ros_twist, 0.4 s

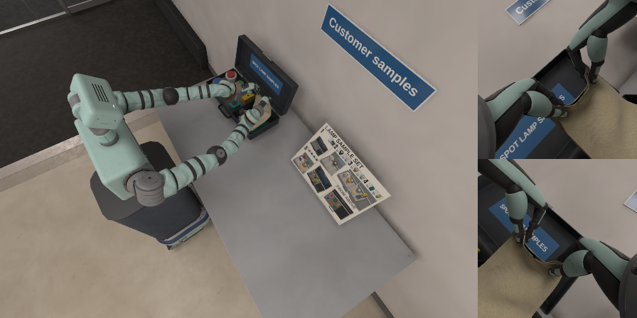R 774 -32 172, 60 24 -76, 74 21 64, 0, tips 11 35 105, 14 45 106, 2 42 105. L 773 50 173, 59 -25 -77, -73 24 -64, 0, tips 13 -32 106, 18 -41 105, 6 -40 107. Base. Camera 173 -648 1207, 24 37 -90, 82 -57 -2

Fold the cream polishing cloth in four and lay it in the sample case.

right_twist: {linear: {x: 0.004, y: 0.001, z: -0.008}, angular: {x: 0.00, y: 0.00, z: 0.00}}
right_gripper: {position: 0.000}
right_thumb: {thumb_x: 0.000, thumb_y: 0.000, thumb_z: 0.000}
right_index: {index_x: 0.000, index_y: 0.000, index_z: 0.000}
right_middle: {middle_x: 0.000, middle_y: 0.000, middle_z: 0.000}
left_twist: {linear: {x: 0.005, y: -0.002, z: -0.008}, angular: {x: 0.00, y: 0.00, z: 0.00}}
left_gripper: {position: 0.000}
left_thumb: {thumb_x: 0.000, thumb_y: 0.000, thumb_z: 0.000}
left_index: {index_x: 0.000, index_y: 0.000, index_z: 0.000}
left_middle: {middle_x: 0.000, middle_y: 0.000, middle_z: 0.000}
cmd_vel: {linear: {x: 0.000, y: 0.000}, angular: {z: 0.000}}
